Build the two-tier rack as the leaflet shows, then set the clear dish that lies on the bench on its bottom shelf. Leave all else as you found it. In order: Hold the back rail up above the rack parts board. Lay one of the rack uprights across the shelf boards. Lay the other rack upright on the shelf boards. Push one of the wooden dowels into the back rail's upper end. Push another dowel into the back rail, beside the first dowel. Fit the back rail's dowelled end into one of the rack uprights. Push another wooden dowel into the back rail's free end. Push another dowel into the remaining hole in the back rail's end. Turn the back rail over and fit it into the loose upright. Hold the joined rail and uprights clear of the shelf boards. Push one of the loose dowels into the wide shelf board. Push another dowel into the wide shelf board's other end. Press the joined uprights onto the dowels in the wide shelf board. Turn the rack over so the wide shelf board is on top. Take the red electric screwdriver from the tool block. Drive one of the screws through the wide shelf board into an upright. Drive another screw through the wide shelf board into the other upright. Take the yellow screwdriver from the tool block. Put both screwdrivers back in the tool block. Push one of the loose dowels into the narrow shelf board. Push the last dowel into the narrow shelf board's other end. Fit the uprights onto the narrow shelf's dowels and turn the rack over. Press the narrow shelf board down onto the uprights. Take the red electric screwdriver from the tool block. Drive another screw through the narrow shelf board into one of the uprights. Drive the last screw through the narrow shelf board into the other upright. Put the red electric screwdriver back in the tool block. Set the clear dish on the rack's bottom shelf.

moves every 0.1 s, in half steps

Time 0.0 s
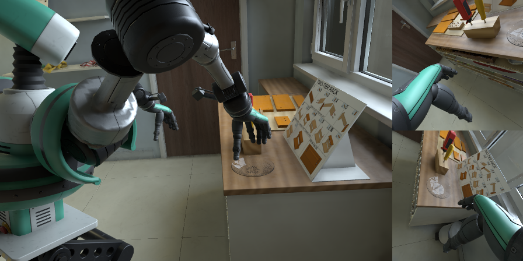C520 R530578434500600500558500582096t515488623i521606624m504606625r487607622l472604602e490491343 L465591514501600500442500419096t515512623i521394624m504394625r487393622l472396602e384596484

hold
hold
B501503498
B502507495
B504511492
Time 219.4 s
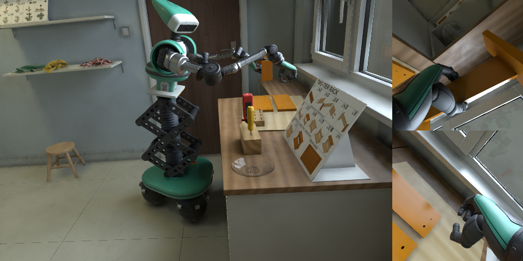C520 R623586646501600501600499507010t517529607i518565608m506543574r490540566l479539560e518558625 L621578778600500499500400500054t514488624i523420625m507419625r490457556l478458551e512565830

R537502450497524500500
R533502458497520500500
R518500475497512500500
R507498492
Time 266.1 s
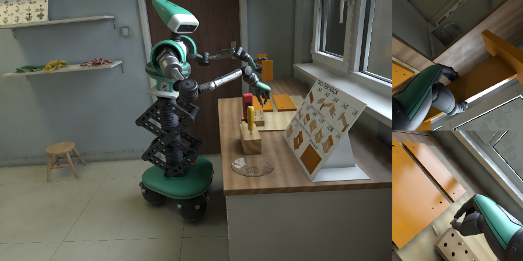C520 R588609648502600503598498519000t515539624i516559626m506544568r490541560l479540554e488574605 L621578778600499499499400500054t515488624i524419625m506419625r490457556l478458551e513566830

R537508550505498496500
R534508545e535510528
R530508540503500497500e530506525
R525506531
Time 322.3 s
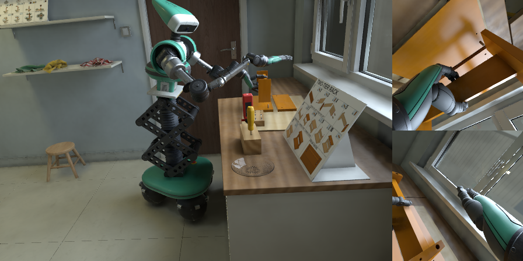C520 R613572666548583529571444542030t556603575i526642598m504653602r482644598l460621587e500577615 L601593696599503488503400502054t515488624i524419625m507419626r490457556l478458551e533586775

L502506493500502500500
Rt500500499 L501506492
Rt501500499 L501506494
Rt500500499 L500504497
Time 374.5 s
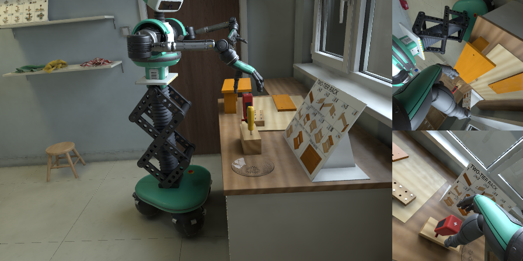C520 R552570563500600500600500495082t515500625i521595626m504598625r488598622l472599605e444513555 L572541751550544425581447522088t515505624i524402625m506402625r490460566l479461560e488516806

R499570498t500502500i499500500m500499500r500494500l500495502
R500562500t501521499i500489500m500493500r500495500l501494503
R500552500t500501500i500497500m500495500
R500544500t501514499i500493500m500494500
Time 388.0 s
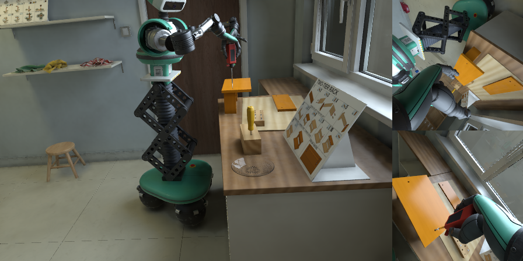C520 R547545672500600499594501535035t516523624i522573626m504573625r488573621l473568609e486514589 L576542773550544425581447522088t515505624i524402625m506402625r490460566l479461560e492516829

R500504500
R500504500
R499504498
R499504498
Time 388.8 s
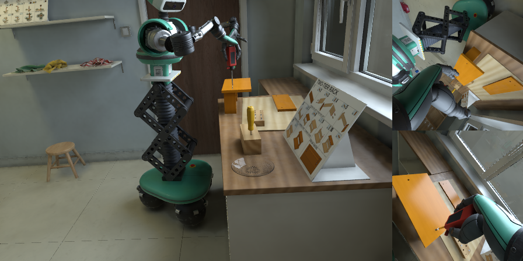C520 R547548672500600499594500535035t516523624i522573626m504573625r488573621l473568609e486516589 L576542773550544425581447522088t515505624i524402625m506402625r490460566l479461560e492516829

R500510500
R497510500
R499508498
R500506500
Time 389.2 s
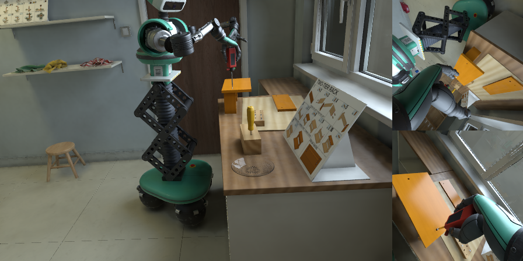C520 R547550672500600499594500535035t516523624i522573626m504573625r488573621l473568609e486516588 L576541773550544425581446522088t515505624i524402625m506402625r490460566l479461560e492516829

R500498500
hold
hold
hold
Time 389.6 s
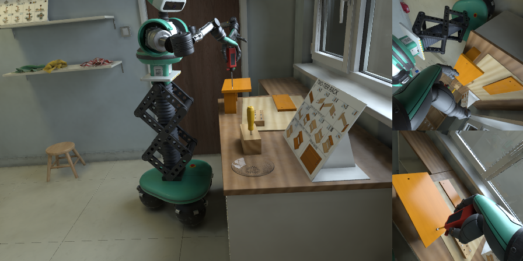C520 R547550672500600499593501535035t516523624i522573626m504573625r488573621l473568609e486516588 L576542773550544425581447522088t515505624i524402625m506402625r490460566l479461560e492516829

hold
hold
R500498500
R500502500
R500508500
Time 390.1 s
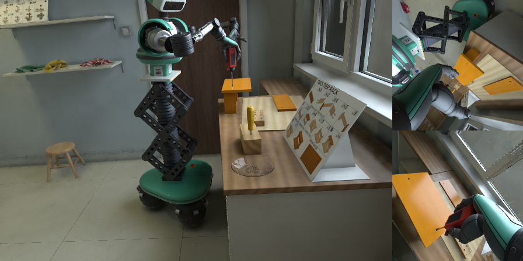C520 R547550672500600499593500536035t516523624i522573626m504573625r488573621l473568609e486516588 L576541773550544425581447522088t515505624i524402625m506402625r490460566l479461560e492516829

R500514500i498469488r501493499
R499516498
R500518497
R500520497
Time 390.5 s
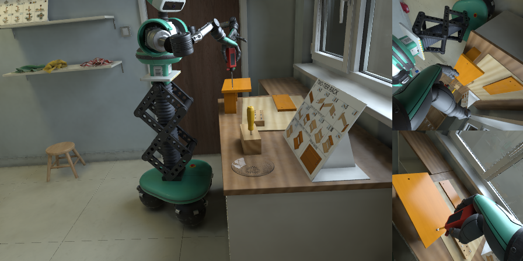C520 R547550673501600499593499536035t515522624i521572625m504573625r489573621l473568609e486517588 L575541773550544425581446522088t515505624i524402625m506402625r490460566l479461560e492515829

R500522497
Rt506549476i499472490m500484495r499494499
hold
hold
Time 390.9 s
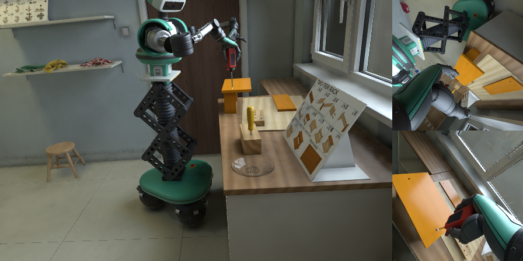C520 R547551673501600499593500536035t515522624i522572625m504573625r488573621l473568609e486517588 L575541773550544425581446522088t515505624i524402625m506402625r490460566l479461560e492516829

R502522496
hold
hold
hold
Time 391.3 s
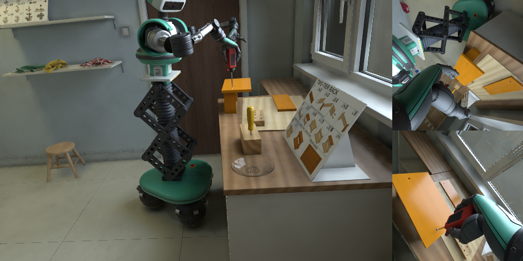C520 R547551673501600499593500536035t515522624i522572625m504573625r488573621l473568609e486517588 L575541773550544425581446522088t515505624i524402625m506402625r490460566l479461560e492516829

R502522499
hold
R500520497
hold
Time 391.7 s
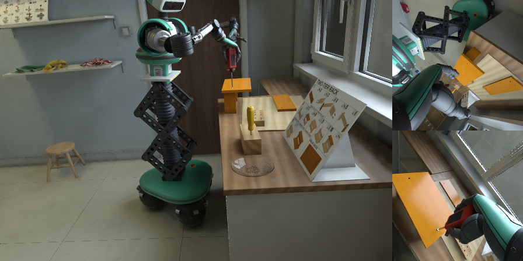C520 R547551673501600499593500536035t515522624i522572625m504573625r488573621l473568609e486517589 L575541773550544425581446522088t515505624i524402625m506402625r490460566l479461560e492516829

R502522496
hold
hold
hold
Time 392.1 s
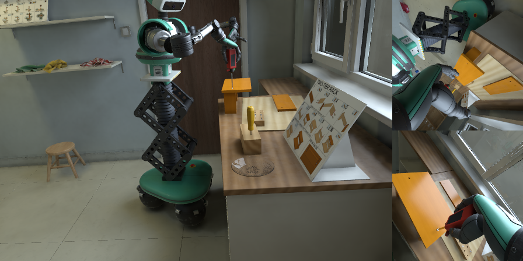C520 R547552673501600499593500536035t515522624i522572625m504573625r488573622l473568609e486517588 L575541773550544425581446522088t515505624i524402625m506402625r490460566l479461560e492516829

R500522497
hold
hold
hold
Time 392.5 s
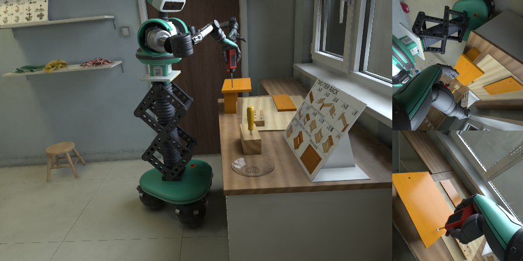C520 R547552673501600499593500536035t514522624i522572625m504573625r488574622l473568609e486518588 L575541773550544425581446522088t515505624i524402625m506402625r490460566l479461560e492516829

hold
hold
hold
hold
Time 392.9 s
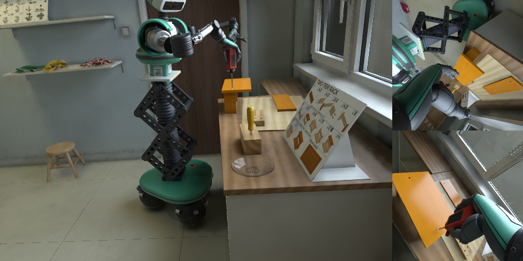C520 R547552673501600499593500536035t514522624i522572625m504573625r488574622l473568609e485518588 L575541773550544425581446522088t515505624i524402625m506402625r490460566l479461560e492516829

hold
R500518497
R500520497
R500522497
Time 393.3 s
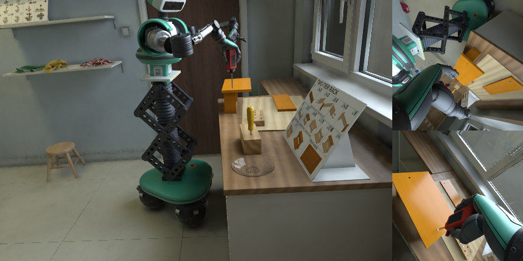C520 R547553673501600499593500536035t513522624i522572625m504573626r487574622l473568609e485518588 L575541773550544425581446522088t515505624i524402625m506402625r490460566l479461560e492516829

hold
hold
R502522496
hold
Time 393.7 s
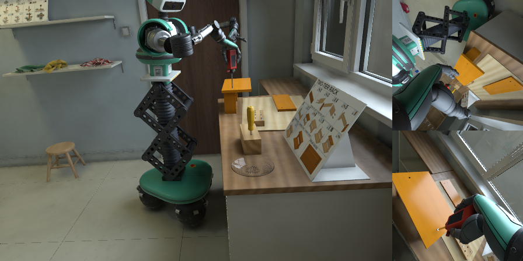C520 R547553673501600499593500537035t512523624i522572625m504574626r487575622l473568609e485518588 L575541773550544425581446522088t515505624i524402625m506402625r490460566l479461560e492516829

hold
hold
R502522496
hold
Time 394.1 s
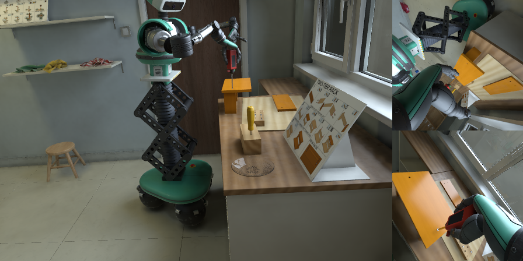C520 R547553673501600499593500537035t511522624i522572625m504574626r487575622l473568609e485518588 L575541773550544425581446522088t515505624i524402625m506402625r490460566l479461560e492516829

R500522497
hold
hold
hold
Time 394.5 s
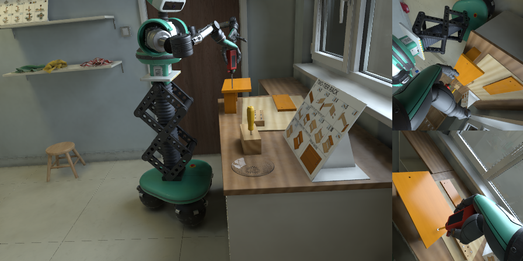C520 R547553673501600499593500537035t511522624i522572625m504574626r487576622l473568609e485518588 L575541773550544425581446522088t515505624i524402625m506402625r490460566l479461560e492516829

R502522496
Rr500492498
hold
R500522497
